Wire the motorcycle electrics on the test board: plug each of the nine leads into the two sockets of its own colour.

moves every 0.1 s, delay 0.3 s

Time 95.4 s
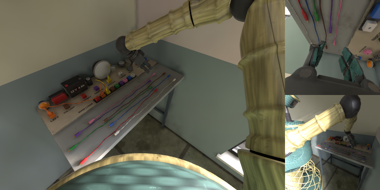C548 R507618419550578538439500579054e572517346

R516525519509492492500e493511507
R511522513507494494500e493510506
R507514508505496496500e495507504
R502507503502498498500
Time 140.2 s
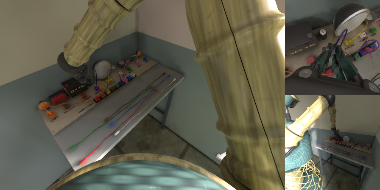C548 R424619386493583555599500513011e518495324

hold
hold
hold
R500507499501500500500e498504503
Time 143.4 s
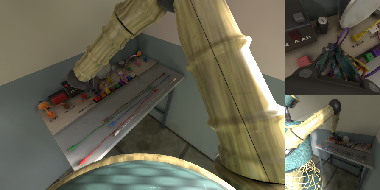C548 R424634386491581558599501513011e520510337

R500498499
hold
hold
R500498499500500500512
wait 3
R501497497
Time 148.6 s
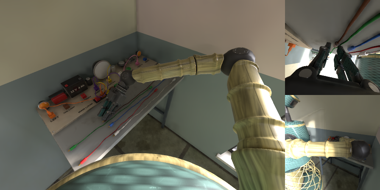C548 R449637337445557439574500433021e596572356

hold
hold
R499501500500500500479
hold
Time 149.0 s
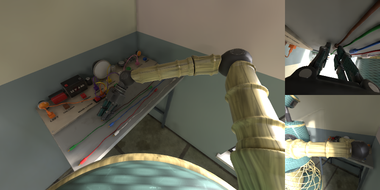C548 R448638338445557439574500433021e594574357

hold
hold
hold
hold
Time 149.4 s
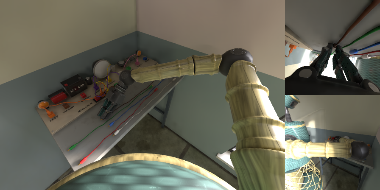C548 R448638339445557439574500433012e595573357

R500493499502498499500
R499485500504496498500
R497475502508493497500
R495469504510490496500e481464501
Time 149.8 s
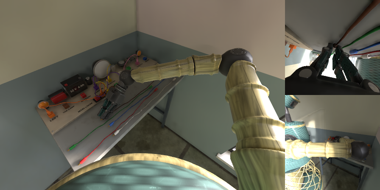C548 R448637338445558439574500433011e594573357

R494465506512488496500e478463500
R494465508513487497500e477461498
R494464509514487497500e479458495
R494464508514487497500e478460494
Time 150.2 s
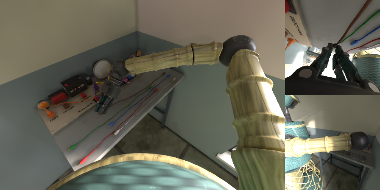C548 R446626340456567441582504443011e589561357

R494466509515487497500e479464493
R496471511515488497500e482468492
R499480514514488498500
R502488517514487499500
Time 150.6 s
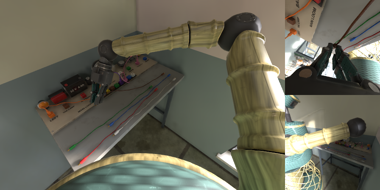C548 R444610343470581450592511462011e580544355

R504495519514487499500
R505498520515488499500
R505499520515488500500e497489496
R506499520515487500500e500491496
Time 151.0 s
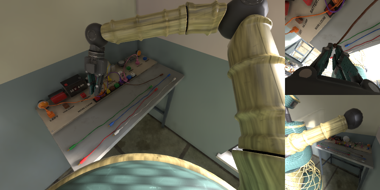C548 R444602350481591464598514483011e573532352

R506499521515487501500e502490495
R506499520515488501500e504490495
R507499520515488502500e507492495
R507500520515487502500e509493495
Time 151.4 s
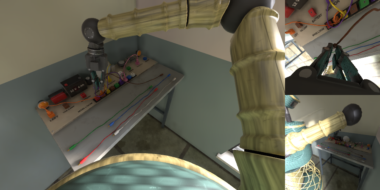C548 R447602359486597482599515506011e572526350

R507500520515487502500e511495496
R507500520514488503500
R508501520514488503500
R509501520514487504500
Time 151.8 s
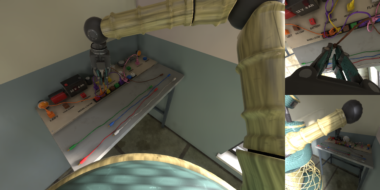C548 R450602368485599502595514528011e575523348

R508501520514487504500e520504497
R508503520514488504500e521507498
R506509517513488505500e519509499
R503517514513488505500e518514502
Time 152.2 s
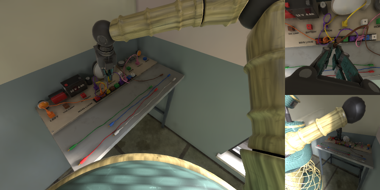C548 R453602377478596519587510548011e581522347

R500527510513488505500
R497533507511489505500
R496530503508491505500
R496522502506494504500e506518506
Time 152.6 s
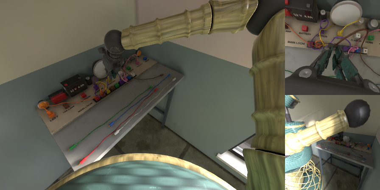C548 R456608384467589533576504565011e589527347

R498511500504497502500
hold
hold
R500500500
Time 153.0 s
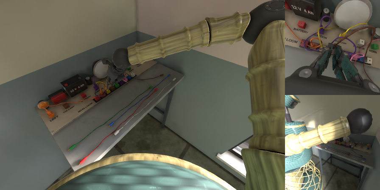C548 R454619386458582538568500574011e592535349

hold
hold
hold
R500500500
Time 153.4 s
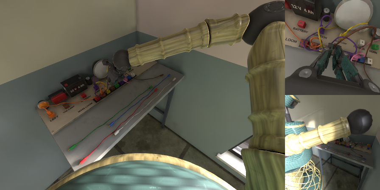C548 R454620386458582539567500574011e592536349

R500501501
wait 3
R500507499501499499500
R500514500503499498500
R500519500504500498500
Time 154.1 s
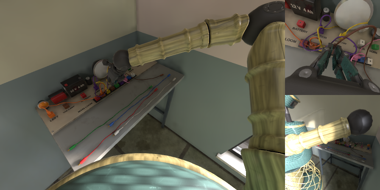C548 R454620386458582539567500574011e592536349

R499520499504500498500e493511506
R499518499
R500513500
R501509500
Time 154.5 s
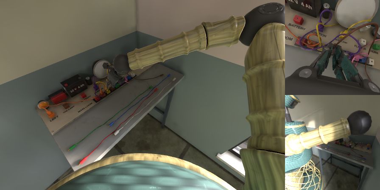C548 R454624387459581541567497574011e590537350

R500506499499500499500
hold
R500502500
R500501500500500500500
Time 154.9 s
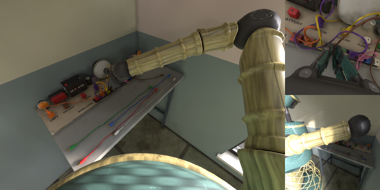C548 R454631386460581543567494574011e589541352

hold
hold
R500504500
R500508500499500499500
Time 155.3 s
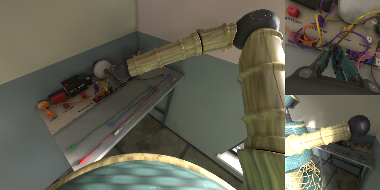C548 R454632386460581543567494574011e589541352

R500510500
R500509499498501498500
R499510499
hold
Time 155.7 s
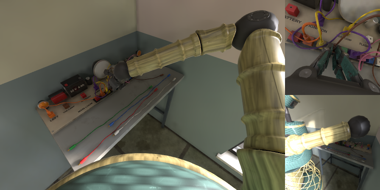C548 R454633387460581543567494574011e588542353

R500510500
hold
R500509500
R500504500499499499500
R500500499500499500500
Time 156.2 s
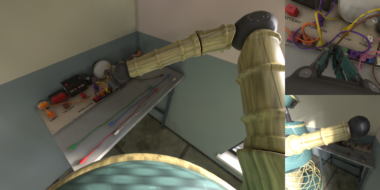C548 R454633387460581543567494574011e588542353

R500499499
R499498499
hold
hold
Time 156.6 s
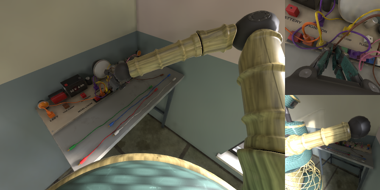C548 R454633386459581543567494574011e589542352

R500499499500500500512
hold
hold
hold
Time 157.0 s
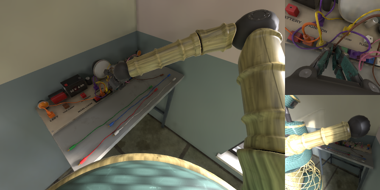C548 R454633386460581543567494574011e588541352

R502496498500500501500e506502499
R505489494499500502500e512499496
R510479490497499501500e517489491
R515469485495497500500e521479485
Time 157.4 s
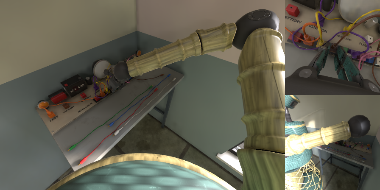C548 R454633386460581543567494574023e588541352

R519463482494495496500e521471481
R521460483495493492500e517468480
R523465490495492489531e513474483
R525477500494490487500e510485489
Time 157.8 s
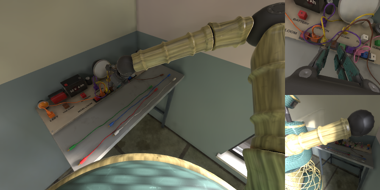C548 R460622381458583537565498576023e596536348

R526489510494489486500e506495495
R527498518494489485500
R527503522495489484500
R527503523496489484500e493502504
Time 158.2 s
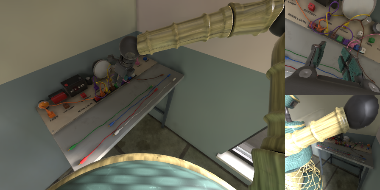C548 R469610378467590528555495583049e602526341

R528503523496489484500e491501504
R528504523496489483500e488499504
R527505523497489483500e486498505
R527504523498490483500e485498505
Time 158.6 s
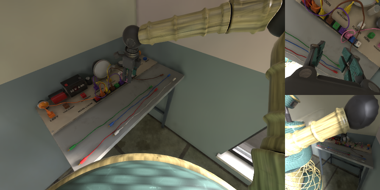C548 R483610387487598515537491593054e602526341

R526504523498490483500
R526505523498489483500
R526504523499489483500
R526504523500489483500e484497504
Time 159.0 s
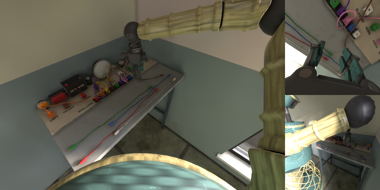C548 R495612397508599510519489598054e597526343

R526504523500490483500e485499504
R525506522500490483500e483498504
R525505522500489483500e484497503
R525505522501489483500e484497503
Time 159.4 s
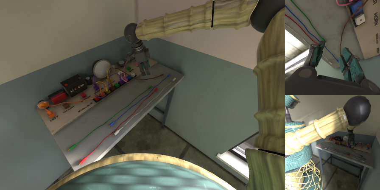C548 R506614406530595511500489599054e591524345

R524505521501489483500e485497502
R524506521501489483500e486498502
R523507520502489484500e487498502
R523509520503489484500e488499502
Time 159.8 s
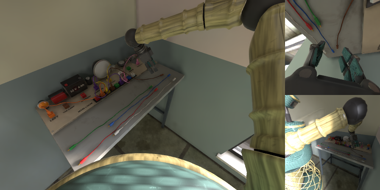C548 R516616415548586516484491598054e584524346

R522514518503489484500e488503504
R520522517503489485500e488507506
R517525515503490488500e489510507
R513522511502493491500e490509506
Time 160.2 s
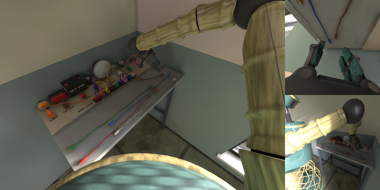C548 R527620424565571528464496593054e579523348

R508514506501495494500e493506504
R502506502501498497500e497503502
R500501500
hold
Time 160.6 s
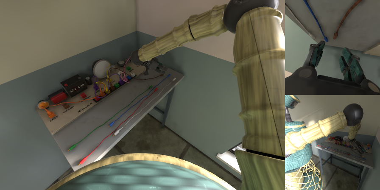C548 R534630430571559539452500588054e574527350

hold
R500505499500499500470
R501510498
R501513498
R501513498
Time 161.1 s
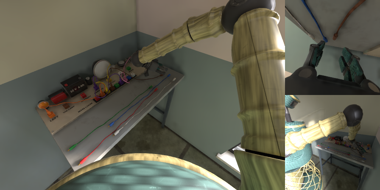C548 R535630430572557540452500588054e573528351

R500511499e500508503
R500509499e501508503
R500506499
R500503500
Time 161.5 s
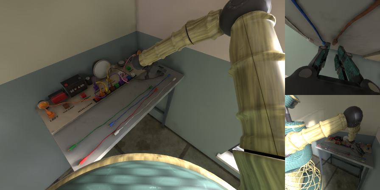C548 R535636429571557540451500587024e573530352

hold
hold
R500502500500500500476
hold
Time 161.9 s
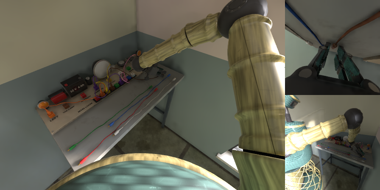C548 R535638429571557540451500587024e573532352

hold
hold
hold
hold
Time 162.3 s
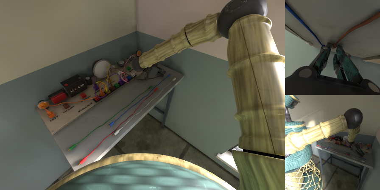C548 R535638429571557540451500587017e573532353

R500495500500501502500
R499487501500503505500
R495475500500506509500e513490494
R490467499500508512500e515488492
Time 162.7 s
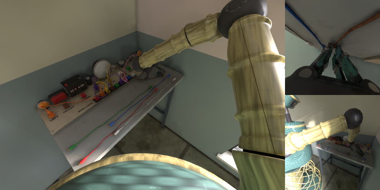C548 R535638429571557540451500587011e573532353

R484464499500509514500e513488492
R478463499501510515500e510490493
R475462499501510515500e508490493
R474462498501510515500e506489493
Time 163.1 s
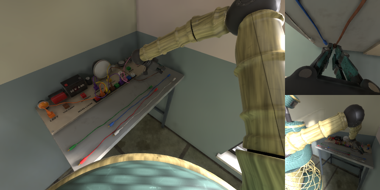C548 R533631429568564536457495590011e578528350

R472465494502509515500e505490494
R469471490502508514500e503492495
R465481484501507513500e499495498
R461490478500507511500e495497500
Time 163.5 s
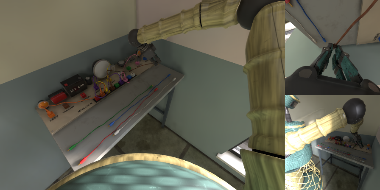C548 R522612429555579527475485596011e581523347

R458497473501506510500e491498501
R457499472501506510500e490498501
R458499472501506510500e490498501
R457500471501505510500e489499501
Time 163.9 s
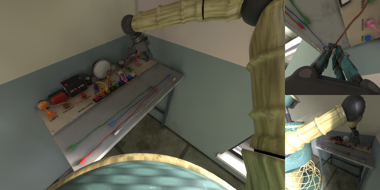C548 R507603422541588523490479597011e581520345

R457500471501505510500e489500502
R457499471500506510500e488500502
R457500472500506510500e486499502
R457501471501505510500e485500502
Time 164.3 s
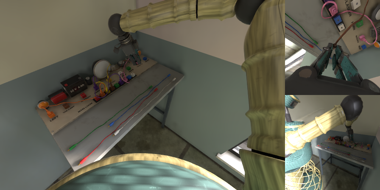C548 R488602410530593522502476597011e576519346

R457500471501505510500e485499501
R458500471501505510500e484499501
R458500472501505510500e483499501
R457500472501505510500e482500501
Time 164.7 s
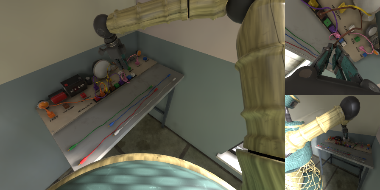C548 R469602397518596521514476596011e569518347

R457500471501505510500e481500501
R457500471501506510500e480499501
R458500472501506510500e479499500
R458501471501505510500e478499499
